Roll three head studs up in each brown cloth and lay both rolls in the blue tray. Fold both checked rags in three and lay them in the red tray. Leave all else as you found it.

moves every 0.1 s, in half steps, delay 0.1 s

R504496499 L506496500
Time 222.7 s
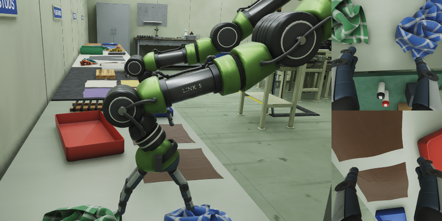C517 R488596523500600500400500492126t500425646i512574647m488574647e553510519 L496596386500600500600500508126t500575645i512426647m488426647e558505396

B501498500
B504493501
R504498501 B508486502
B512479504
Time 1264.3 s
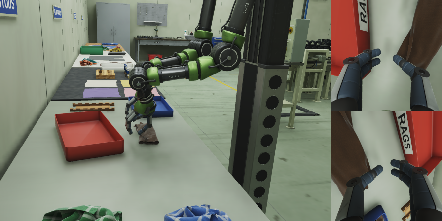C517 R461608577447583483417445492016t500483645i512517646m488516646e543530633 L470610536466594508589529536027t500522646i512479646m488479646e556529531

R527496456501498536500 L531494470
R528500452499498535500 L533494469503500499500
R529502451499498535500 L536492468503500499500
R528506452499498534500 L541494465503500497500
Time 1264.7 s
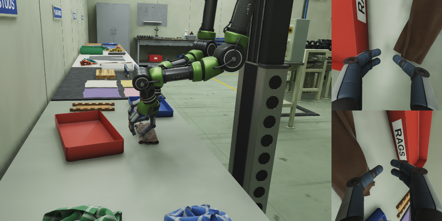C517 R464608571432572483429430490016t500483645i512517646m488516646e549531635 L474609531467594509589528536027t500522646i512479646m488479646e559529530

R527508456499498534500 L542494463
R524508466501498530500 L545496460503502497500
R520510479500498525500 L549496459
R514512490499498516500 L552496458503502499500
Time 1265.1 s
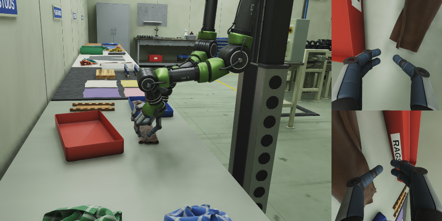C517 R468609564421559483442419489016t500483645i512517646m488516646e551531636 L481609525468594511589526537027t500522646i512479646m488479646e564530529

R511518497 L554498459503500499500
R508518501 L546498463503500499500
R506516502 L540498469503500499500
R502510501 L526498479
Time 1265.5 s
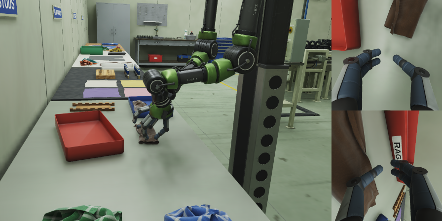C517 R469611563418554482447416489016t500483645i512517646m488516646e551531636 L488608519469594513590525537027t500522646i512479646m488479646e570531529

hold
hold
hold
hold
hold
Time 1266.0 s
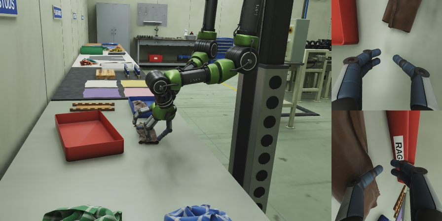C517 R469613563418554482447416489016t500483645i512517646m488516646e551531635 L490608517469594514590524537027t500522646i512479646m488479646e571531530

hold
hold
R501498503
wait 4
R502500501
R502502501
R502504501
R502506501
R502506501
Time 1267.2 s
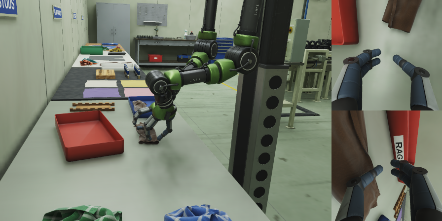C517 R469613563418554482447416489016t500483645i512517646m488516646e550531635 L490608517469594514590524537027t500522646i512479646m488479646e571531530

R502506501
R502506501
R502506501
hold
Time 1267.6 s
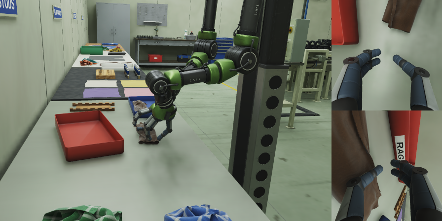C517 R469614563418554482447416489016t500483645i512517646m488516646e550531635 L490608517469594514590524537027t500522646i512479646m488479646e571531530

hold
hold
hold
R505502504
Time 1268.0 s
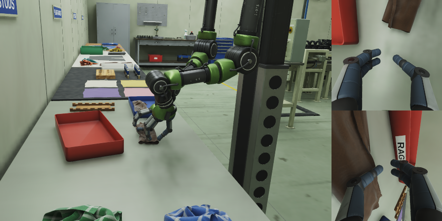C517 R469614563418555482446416489016t500483645i512517646m488516646e550531635 L490608517469594514590524537027t500522646i512479646m488479646e571531530

R509502503
R513504504t500498501
R515504505
R515502505
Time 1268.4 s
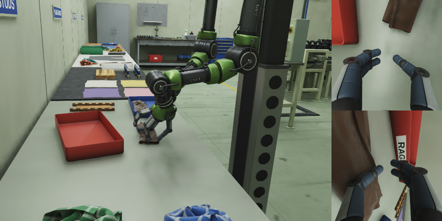C517 R470615563418555482446416489016t500484645i512517646m488516646e550531635 L490608517469594514590524537027t500522646i512479646m488479646e571531530

R515502505
R515504505
R515504505t500497500
R517504506
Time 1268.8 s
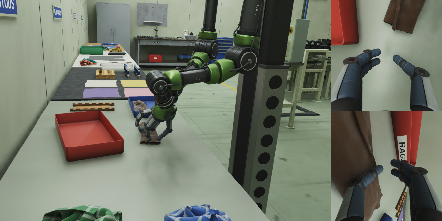C517 R472615564418555482446416489016t500484646i512517646m488516646e551531636 L490608517469594514590524537027t500522646i512479646m488479646e571531530

R517504506
R517504506t500496501
R516504508
R516504508
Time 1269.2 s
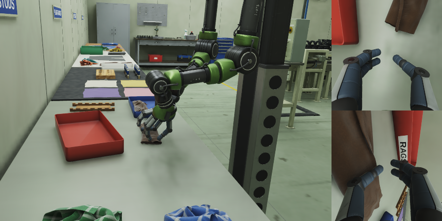C517 R474615564419555482446417489016t500484645i512517646m488516646e552531637 L490608517469594514590524537027t500522646i512479646m488479646e571531530

R515504507t500496501
R511504506
hold
hold
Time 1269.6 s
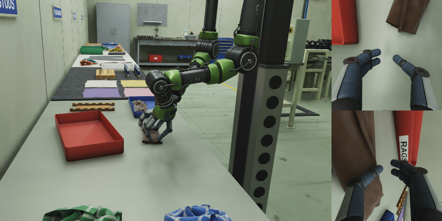C517 R476615564419555482446417489016t500483646i512517646m488516646e553531639 L490608517469594514590524537027t500522646i512479646m488479646e571531530

Rt500495500
hold
hold
Rt500495501
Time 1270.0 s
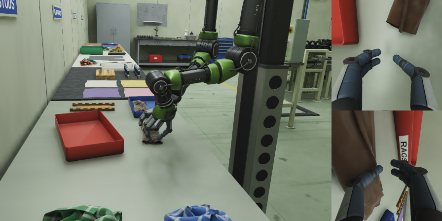C517 R476614564419555482446417489017t500483645i512517646m488516646e553531639 L490608517469594514590524537027t500522646i512479646m488479646e571531530

R502498501500500500500t500490501i500505500m500505500
R501494503501500503500t500479500i500513500m500514500
R503488503t500469499i500521500m500521500
R504480506503500505500t500459497i500525500m500526500
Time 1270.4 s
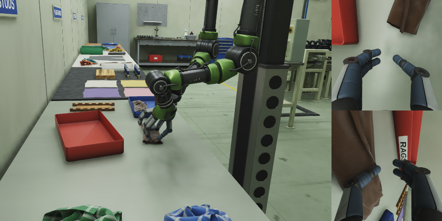C517 R476613564419555482446417489032t500476644i512524647m488524646e553531639 L490608517469594514590524537027t500522646i512479646m488479646e571531530

R506476506t500450494i500527500m500527500
R508478509504500495500t500444490i500526500m500525500
R507484511505500485500t500449489i500519500m500518500
R508494515508500475500t500455487i500510499
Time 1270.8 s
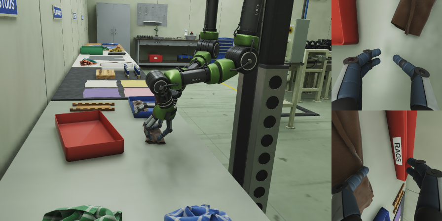C517 R476608564418555482446416488093t500446645i512556647m488556647e554531640 L491608517469594514590524537027t500522646i512479646m488479646e571531530

R507500517508500471500
R504494514508500471500t500478490
R504494518508500469500t500487494
R504492518508500471500t500497499
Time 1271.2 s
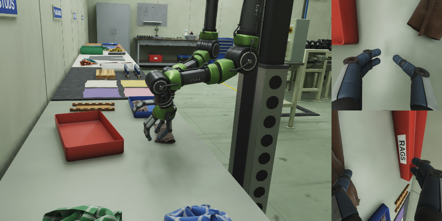C517 R477607566430569485432428485126t500410635i512563646m488562647e553531639 L490608517469594514590524537027t500522646i512479646m488479646e571531530

R504490518508500471500t500506503
R504488518506502468500t500512506
R503490518506502468500t500519508
R503492518506500468500t500519507
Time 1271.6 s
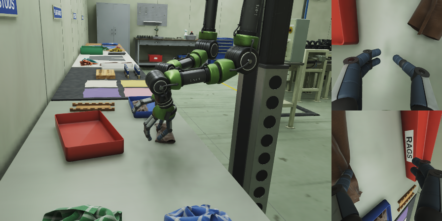C517 R477606569442580488421441482124t500421640i512563646m488562647e551531637 L490608517469594514590524537027t500522646i512479646m488479646e572531530

R504494518508500469500t500514505
R505496516508500469500
R505500516508500469500t500504501
R508506515506500468500
